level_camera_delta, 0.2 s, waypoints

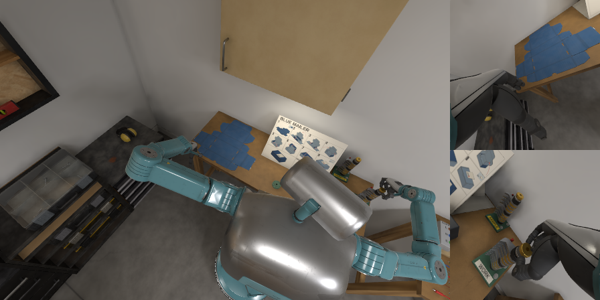R 870 967 424, 0 100 0, 27 0 96, 20, tips 17 23 106, 17 71 107, 7 43 74. L -141 957 604, -3 98 -17, -13 -17 -98, 96, tips 15 12 123, 21 -106 124, 4 -106 125. Base. Camera 1149, 3 82 57, 100 -4 0

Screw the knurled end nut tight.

R500499499500500500499t500500500i500500500m500500500 L500500500 B500500500
